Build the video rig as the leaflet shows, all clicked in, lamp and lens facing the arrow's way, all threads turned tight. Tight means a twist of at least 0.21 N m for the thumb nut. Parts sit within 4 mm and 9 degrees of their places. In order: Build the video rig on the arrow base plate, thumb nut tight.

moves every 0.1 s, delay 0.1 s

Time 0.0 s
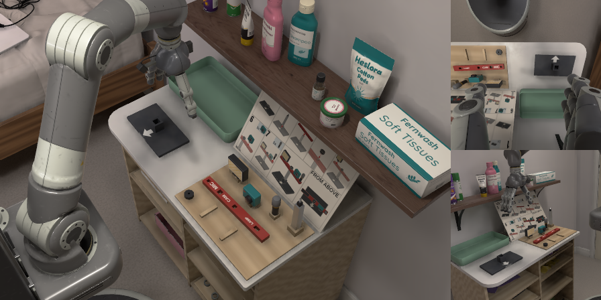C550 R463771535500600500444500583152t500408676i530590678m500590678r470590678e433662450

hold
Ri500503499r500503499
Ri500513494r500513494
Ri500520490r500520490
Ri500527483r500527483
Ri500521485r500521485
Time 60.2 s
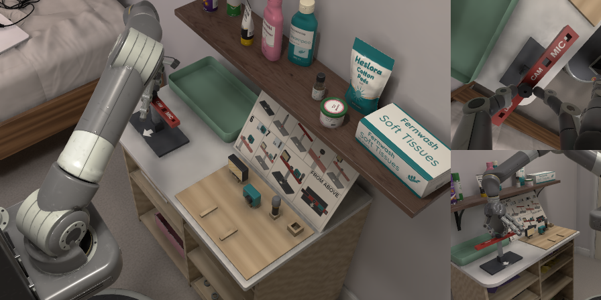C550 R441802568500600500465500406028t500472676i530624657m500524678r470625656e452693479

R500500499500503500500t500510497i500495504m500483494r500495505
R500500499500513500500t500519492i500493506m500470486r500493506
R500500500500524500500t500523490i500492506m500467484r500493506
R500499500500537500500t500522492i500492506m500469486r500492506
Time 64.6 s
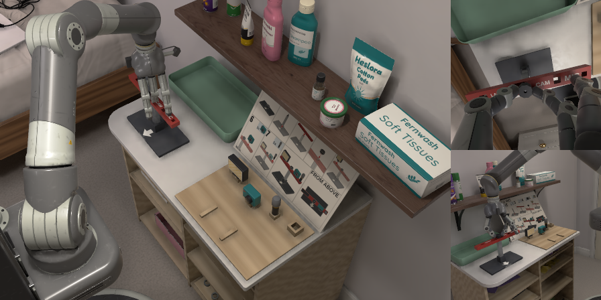C550 R441802568500600500529500404024t500474675i530595676m500522678r470594676e409687487

R500498499500497500500t500498500m500502500
R500497500501489500500t500497500m500504500
R500497500500477500500t500496500i500508496m500506500r500509496
R500498500500464500500i500517491r500519490
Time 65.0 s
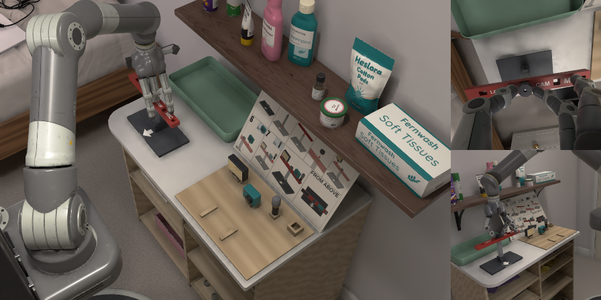C550 R441801568500600500542500409031t500471676i530595676m500525678r470595676e410686487

R500499500500454500500i500517490r500522486
R501499499500450500500i500516489r500518487
R501499500500449500500i500514490r500512491
R500500501500449500500r500507494
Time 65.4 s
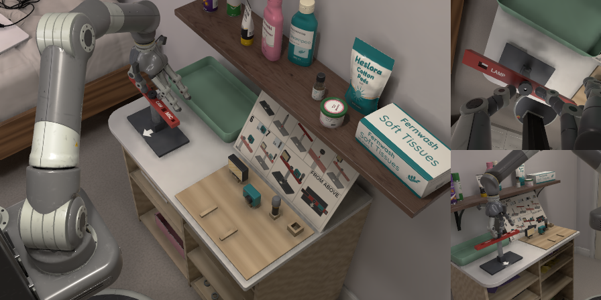C550 R441801568500600500591500459037t500468676i530616664m500529678r470619662e415685485

R500500501500449500500i500506495r500504497
R500500500500449501500
R500499500500449501500
R500499500500449500500i500504497
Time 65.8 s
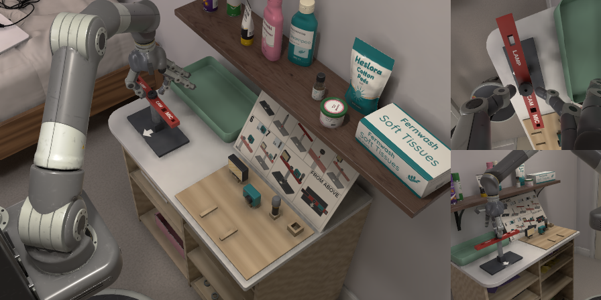C550 R441801569500600500596500527037t500468676i530622659m500529678r470625657e422684484

R500500500500449500500
R500500500500450500500i500502498
R500500500500450500500
R499500499500449500500
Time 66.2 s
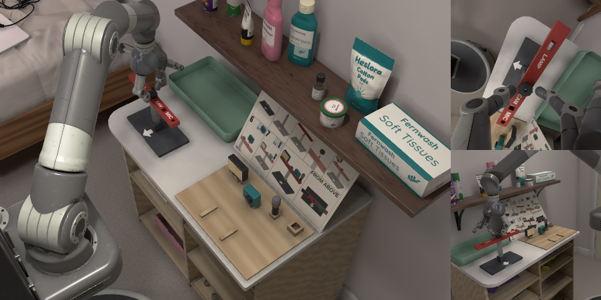C550 R441801569500600500548500588037t500468676i530625657m500529678r470625657e429684482

R500501499500451500500
R500502500500460500500
R500503500499472500500
R500502500499486500500
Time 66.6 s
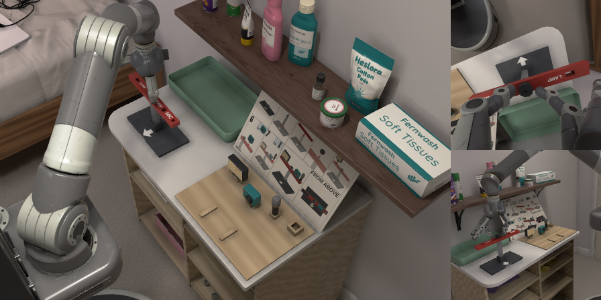C550 R441801569500600500473500596037t500468676i530624657m500529678r470625657e435685481

R500501500500496500500
hold
hold
Rt500504500m500496500
Rm500495500
